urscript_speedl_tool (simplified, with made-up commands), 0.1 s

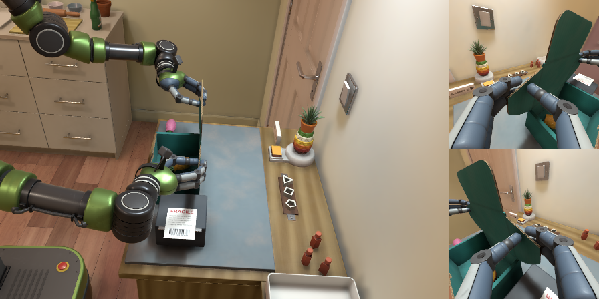R -17 579 643, 70 21 68, 70 0 -72, 8, tips 0 -13 146, 12 10 147, -12 14 147. L -28 579 930, 76 21 -62, -63 0 -77, 9, tips 0 13 146, 12 -12 147, -12 -14 147. Base. Camera 1624, 5 63 77, 100 -8 0

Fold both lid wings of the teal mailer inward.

right: speedl(in_tool([-0.001, -0.010, -0.008, 0.00, 0.00, 0.00]), a=5)
right: rq_move(255)
right: set_thumb([0.000, 0.000, 0.000])
right: set_index([0.000, 0.000, 0.000])
right: set_middle([0.000, -0.024, -0.003])
left: speedl(in_tool([-0.001, 0.009, -0.008, 0.00, 0.00, 0.00]), a=5)
left: rq_move(238)
left: set_thumb([0.000, 0.000, 0.000])
left: set_index([0.000, 0.014, 0.000])
left: set_middle([0.000, 0.000, 0.000])
set_base([0.000, 0.000, 0.00])
